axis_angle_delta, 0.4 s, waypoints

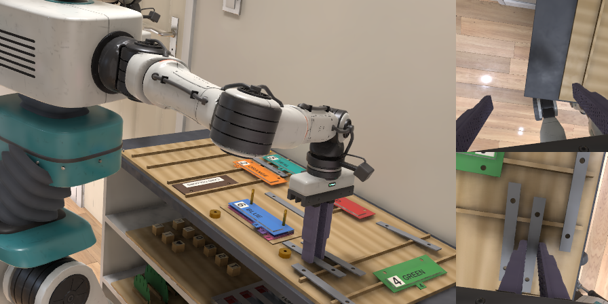R 237 -536 827, -2 -6 -100, -96 28 0, 18. L 410 180 953, 0 0 -100, 0 -100 0, 128. Base. Camera -705 -971 1399, 76 54 -35, 61 -79 11

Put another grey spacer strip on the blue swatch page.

right position: 0.5 0.9 4.9; rotation: -0.39 -0.87 0.31 0.1; gripper: 1.0
base: 0.0 0.0 0.0
